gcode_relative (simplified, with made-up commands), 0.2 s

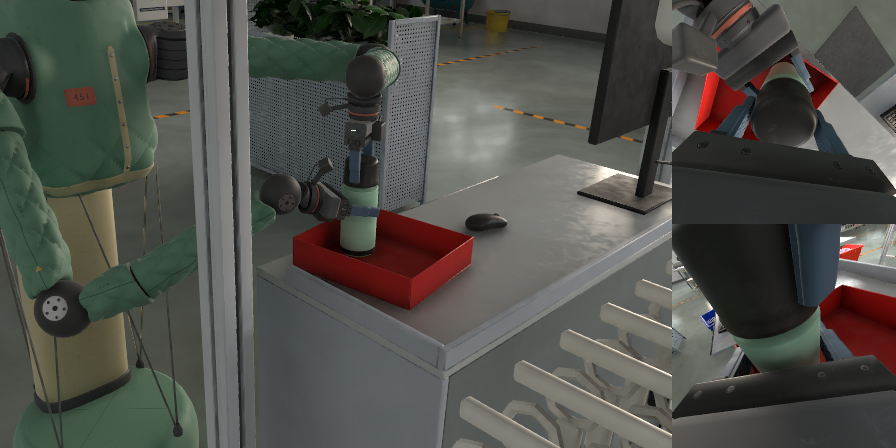R 693 350 112, 31 91 -26, 95 -33 0, 77. L 689 338 194, 0 0 -100, -44 90 0, 77. Camera 1733 -757 726, -65 64 -40, 69 72 3

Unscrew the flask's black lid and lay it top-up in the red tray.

T1 G91 G1 X0.0 Y0.0 Z0.0 A0.0 B0.0 C0.0 S67.1
T2 G91 G1 X-0.7 Y0.6 Z1.6 A-0.3 B-0.3 C20.7 S66.7
